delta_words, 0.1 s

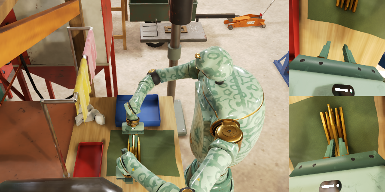R -58 1197 957, 1 93 -38, -100 1 -1, 14. L -65 1155 724, 1 97 26, 100 -1 1, 40. Base. Camera 1235, 0 66 75, 100 0 0

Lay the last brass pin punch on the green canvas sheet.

R right 1 down 4 close 7 B500500500
